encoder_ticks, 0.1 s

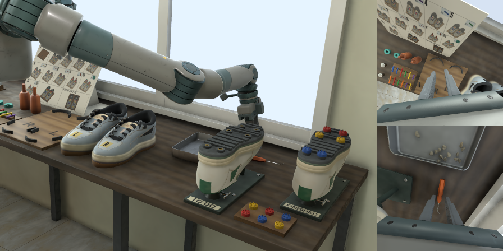R joints 62 31 -59 55 -133 85 83, 777 -420 49, 12 -23 -97, 90 44 0, 31. L joints 87 68 -83 135 -87 94 -65, 426 331 259, 0 -1 -100, 75 -66 0, 28. Torso joints 763. Base. Camera -356 -1381 637, 61 72 -33, 77 -63 6
2750,2401,1373,2669,537,3017,2988,31,3041,2827,1109,3582,1057,3117,1307,28,763,0,0,2048

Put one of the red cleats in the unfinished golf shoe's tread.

2792,2425,1388,2720,571,3096,2993,31,3041,2827,1109,3582,1057,3117,1307,28,763,0,0,2048
